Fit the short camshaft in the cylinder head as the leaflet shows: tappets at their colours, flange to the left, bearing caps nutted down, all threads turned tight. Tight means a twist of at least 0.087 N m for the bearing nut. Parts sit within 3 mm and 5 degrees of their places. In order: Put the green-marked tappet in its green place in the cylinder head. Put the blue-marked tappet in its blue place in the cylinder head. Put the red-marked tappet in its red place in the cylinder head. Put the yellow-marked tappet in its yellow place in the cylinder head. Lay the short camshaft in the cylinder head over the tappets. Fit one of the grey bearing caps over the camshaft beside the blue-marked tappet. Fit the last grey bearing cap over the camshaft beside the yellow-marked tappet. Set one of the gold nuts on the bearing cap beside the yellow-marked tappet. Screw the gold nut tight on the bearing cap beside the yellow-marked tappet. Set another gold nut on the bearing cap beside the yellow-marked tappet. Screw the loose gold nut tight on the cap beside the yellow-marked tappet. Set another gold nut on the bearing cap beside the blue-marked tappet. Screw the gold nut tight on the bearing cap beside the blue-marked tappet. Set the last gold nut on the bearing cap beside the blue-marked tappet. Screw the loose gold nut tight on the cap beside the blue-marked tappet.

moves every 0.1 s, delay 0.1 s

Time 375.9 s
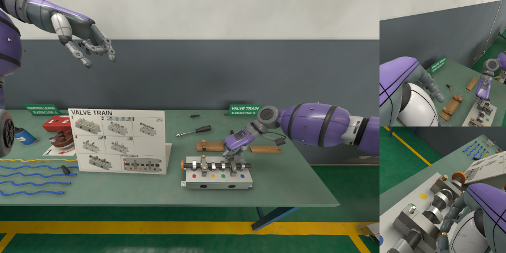C543 R545618329496600499401496484000t518535606i519556608m506544563r490542556e607543279 L445523337549577459436500423025t515481625i515425625m506457574r490460566e403541289 E500542

R502500499501538501500
R501500499500528501500e506482493
R501500499500524500500
R501500499500523500500e502490497
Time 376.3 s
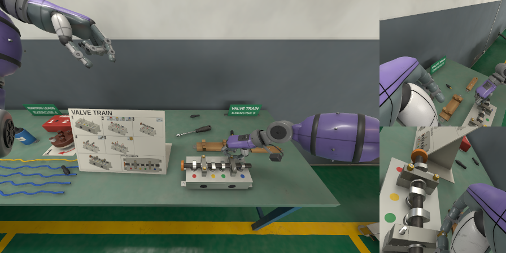C543 R545618330496600502412496546000t518535606i519556608m506545562r490543556e613536271 L445523337549577459436500423025t515481625i515425625m506457574r490460566e403541289 E500542

R500500498500524500500
R500500498499525501500
R500500498500526500500
R500500498500528500500
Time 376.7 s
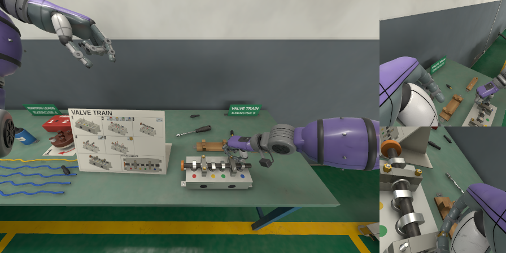C543 R546618329497600503432496573000t518535606i519556608m506545562r490543556e615536269 L445523337549577459436500423025t515481625i515425625m506457574r490460566e403541289 E500542

R500500498500536500500
R500500498500545500500e492520509
R500500498500550500500
R499500498501552500500
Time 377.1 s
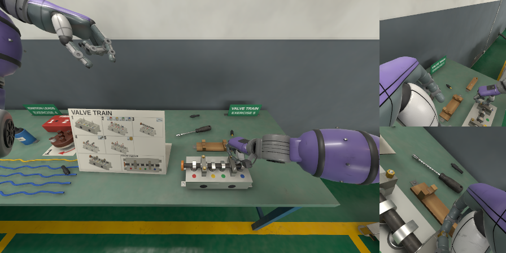C543 R546618329499600504473496596000t518535606i519556608m506545562r490543556e615544268 L445523337549577459436500423025t515481625i515425625m506457574r490460566e403541289 E500542

R499500499500551499500e470520533
R499500499500551499500
R498500499500549499500e462518532
R498500499500548499500
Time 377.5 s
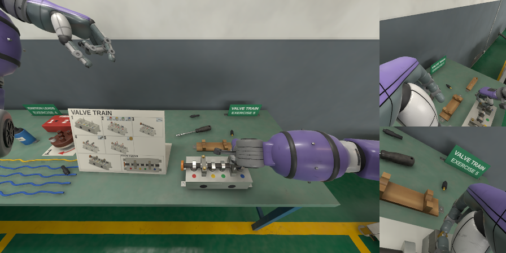C543 R546618329502600505543495590000t518535606i519555608m506545562r490543556e604552280 L445523337548577459436500423025t515481625i515425625m506457574r490460566e403541289 E500542

R498499499499539499500
R498500499499529500500e478507515
R498500500499516500500
hold
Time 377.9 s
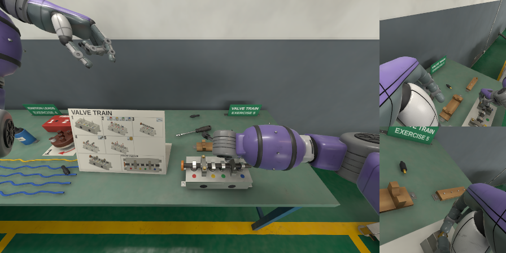C543 R546618328504600504584495554001t517535606i519556608m506545562r490543556e592558288 L445523337548577459436500423025t515481625i515425625m506457574r490460566e403541289 E500542

R499500500
hold
Rt501507497i501493495
R499500500499499500500t500503499i500497498
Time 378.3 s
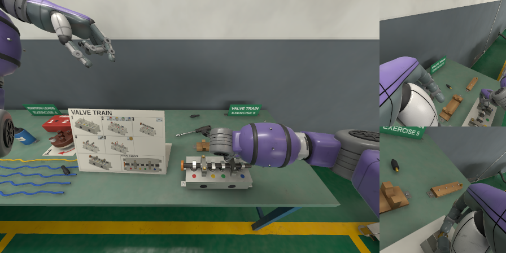C543 R546618328504600504587495550001t517535606i519556608m506545562r490543556e591557289 L445523337549577459436500423025t515481625i515425625m506457574r490460566e403541289 E500542

R499499500499496500500t500499500i500501500
R499499500499489500500
R500499500499481500500t500498500i500502500
R501500500499470500500t500497500i500502500e521486488
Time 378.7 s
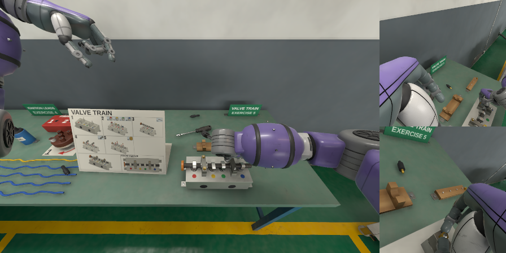C543 R546618328504600504583495555002t517534606i519557609m506545562r490543556e592557288 L445523337549577459436500423025t515481625i515425625m506457574r490460566e403541289 E500542

R501500500499460500500t500494501i499506499m500500501r500499501
R501500501500453500500t500496500i499506499m500499505r500498505
R501500501500451500500t500499500m500498507r500497506e535481469
R500500500500450500500m500498508r500498506
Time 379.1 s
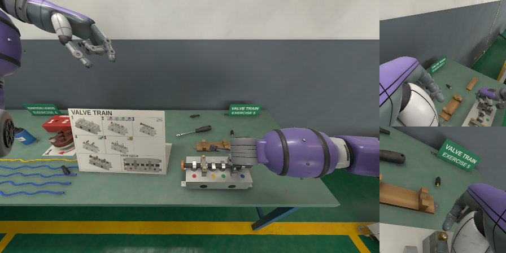C543 R546618329502600504538495593010t517529606i518563608m506544565r490542558e603551281 L445523337549577459436500423025t515481625i515425625m506457574r490460566e403541289 E500542

R500500501500449500500m500500506r500499505
R500501501500449501500m500500504r500500504e522481474
R500500501499450501500
R500499501500459501500m500500502
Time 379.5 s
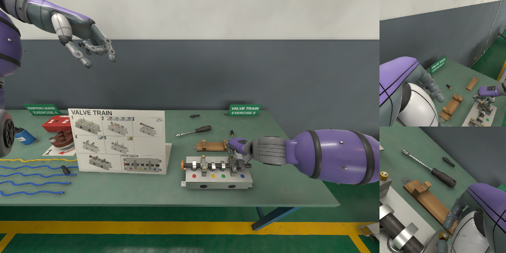C543 R546618329500600504467496594009t517530606i518564608m506543573r490540565e614543269 L445523337549577459436500423025t515481625i515425625m506457574r490460566e403541289 E500542

R500499501500470501500r500500501
R500500501499476501500
R499499501500478501500
R500500501500478500500
